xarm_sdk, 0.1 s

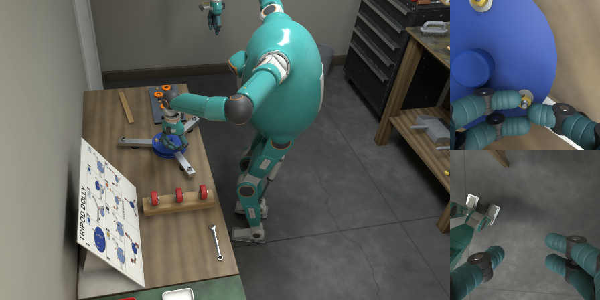R 307 -310 210, 0 0 -100, 47 -88 0, 40, tips 0 -29 145, 12 28 146, -12 28 146. L 357 414 39, -1 -1 -100, -96 28 1, 0, tips 0 10 130, 12 -11 131, -12 -2 128. Base. Camera 47 1694 1187, 6 -75 -66, -99 -13 5
right.set_servo_cartesian([307.0, -310.1, 209.9, -179.8, -0.1, 28.0])
right.set_gripper_position(267)
right.move_thumb(0.0, -29.0, 145.3)
right.move_index(11.5, 27.7, 146.5)
right.move_middle(-11.5, 27.7, 146.3)
left.set_servo_cartesian([357.4, 414.4, 38.9, 179.6, -0.5, -106.4])
left.set_gripper_position(2)
left.move_thumb(0.0, 10.5, 129.8)
left.move_index(11.5, -11.5, 131.3)
left.move_middle(-11.5, -2.3, 127.7)
base.move(0.0, 0.0, 0.0)

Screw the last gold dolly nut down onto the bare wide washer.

right.set_servo_cartesian([307.2, -310.1, 210.0, -179.8, -0.1, 28.0])
right.set_gripper_position(265)
right.move_thumb(0.0, -29.1, 145.2)
right.move_index(11.5, 27.5, 146.4)
right.move_middle(-11.5, 28.3, 146.3)
left.set_servo_cartesian([357.5, 413.3, 37.9, 179.5, -0.5, -98.3])
left.set_gripper_position(0)
left.move_thumb(0.0, 10.0, 129.3)
left.move_index(11.5, -10.5, 130.8)
left.move_middle(-11.5, -2.7, 127.9)
